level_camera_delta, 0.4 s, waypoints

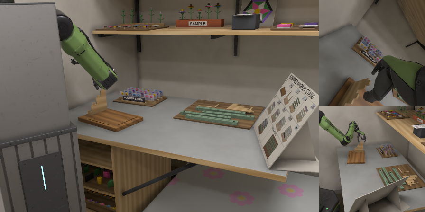R -328 400 1677, 18 96 -19, 63 4 78, 37, tips 15 11 124, 15 82 125, 6 44 74, -10 40 66. Base. Camera 559, -1 30 95, 100 3 0

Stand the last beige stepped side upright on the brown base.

R500454501508496498501t500500500i500500500m500500500r500500500 B500500500
